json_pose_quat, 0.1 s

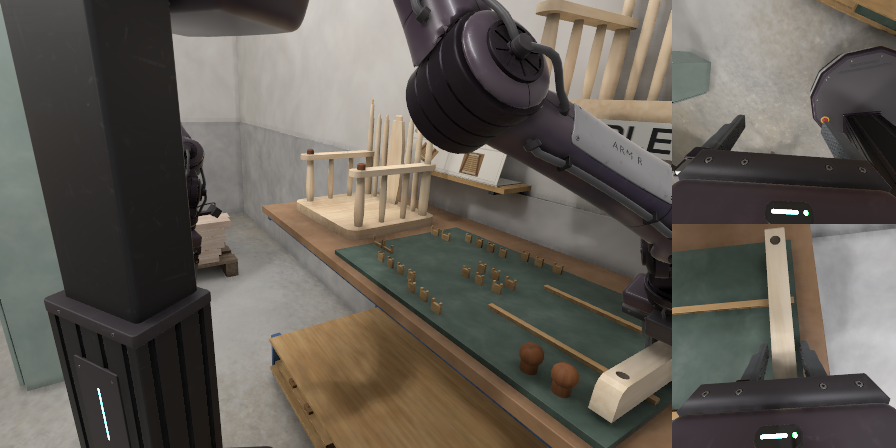R 257 -664 821, 41 -29 -87, -58 -82 0, 44. L 187 269 758, -1 23 -97, -29 -93 -22, 110. Base. Camera -380 -408 1162, 86 40 -32, 43 -90 3
{"right": {"position": [0.257, -0.664, 0.821], "rotation": [0.079, 0.921, -0.292, 0.247], "gripper": 0.044}, "left": {"position": [0.187, 0.269, 0.758], "rotation": [0.113, -0.983, 0.146, 0.020], "gripper": 0.110}, "base": [0.000, 0.000, 0.000]}

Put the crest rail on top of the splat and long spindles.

{"right": {"gripper": 0.004}}
